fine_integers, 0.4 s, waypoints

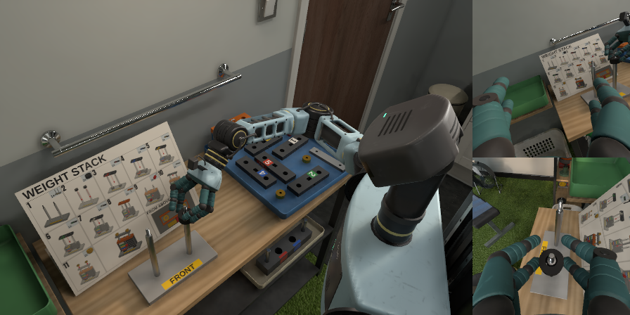R 483 -40 197, 26 75 -61, 95 -32 1, 27, tips 19 -22 131, 19 22 131, -19 23 131, -19 -24 131. L 443 322 276, 77 -63 -7, -62 -72 -32, 112, tips 19 66 131, 19 -66 131, -19 -66 131, -19 66 131. Base. Camera 190 451 871, 24 -71 -66, -94 -34 3
48262,-4036,19673,-19782,-14168,-9839,2742,1858,-2203,13116,1857,2159,13084,-1857,2347,13137,-1857,-2353,13139,44323,32181,27647,18715,-10312,19542,11170,1855,6612,13103,1857,-6611,13102,-1857,-6611,13102,-1857,6616,13100,0,0,0

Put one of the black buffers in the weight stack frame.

48265,-4137,4786,-19795,-14166,-9847,2768,1858,-2251,13060,1857,2243,13097,-1857,-558,11933,-1857,549,11938,44345,32171,27640,18712,-10328,19554,11170,1855,6612,13103,1857,-6616,13100,-1857,-6616,13100,-1857,6616,13100,0,19,2
